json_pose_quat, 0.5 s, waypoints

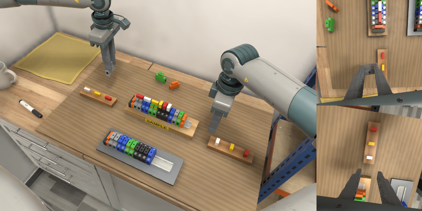R 597 -227 144, 0 0 -100, -100 -7 0, 44. L 628 216 176, 1 1 -100, -98 -18 -1, 25. Base. Camera 120 -258 748, 57 29 -77, 49 -87 4
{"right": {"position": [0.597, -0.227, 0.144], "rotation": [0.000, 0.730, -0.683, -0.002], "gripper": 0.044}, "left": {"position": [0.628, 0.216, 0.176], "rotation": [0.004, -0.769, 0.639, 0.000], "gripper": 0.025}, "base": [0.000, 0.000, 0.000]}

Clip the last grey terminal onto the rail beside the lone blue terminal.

{"right": {"position": [0.600, -0.229, 0.141], "rotation": [-0.001, 0.731, -0.683, 0.002]}, "left": {"position": [0.519, 0.027, 0.178], "rotation": [0.000, -0.746, 0.666, 0.003], "gripper": 0.000}}
